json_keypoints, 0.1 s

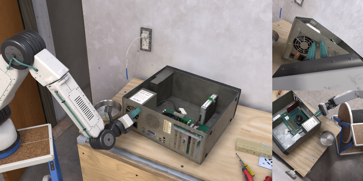R 69 -644 1017, 58 -81 0, -57 -40 72, 15. Camera -808 -350 1725, 80 -27 -54, -31 -95 0
{"arm": {"points": [-0.9, -546.6, 1016.6, 78.7, -637.3, 1004.3, 59.1, -651.2, 1029.3]}}

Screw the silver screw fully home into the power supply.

{"arm": {"points": [-1.4, -547.6, 1016.7, 74.9, -640.6, 1001.2, 61.9, -649.9, 1032.0]}}
